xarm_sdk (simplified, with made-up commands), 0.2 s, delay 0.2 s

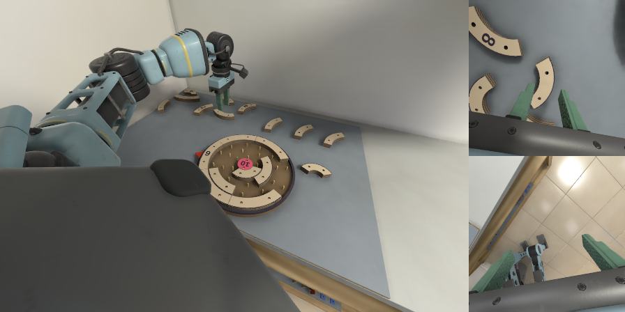R 376 -327 181, 0 0 -100, -17 -99 0, 110. L 544 572 72, 1 -1 -100, -92 -40 0, 40. Base. Head 52 47. Camera 205 63 407, 42 54 -73, 79 -62 0
right.set_servo_cartesian([376.4, -327.4, 180.8, -179.9, -0.1, -9.7])
right.set_gripper_position(850)
left.set_servo_cartesian([544.0, 571.7, 72.1, -179.8, -0.5, -66.5])
left.set_gripper_position(307)
base.move(0.0, 0.0, 0.0)
head.move(52.0, 46.9)

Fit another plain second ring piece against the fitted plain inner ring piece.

right.set_servo_cartesian([376.3, -327.5, 180.7, -179.9, -0.1, -9.7])
left.set_servo_cartesian([548.0, 580.3, 71.6, -179.4, -0.3, -68.8])
base.move(-0.1, -0.1, 0.0)
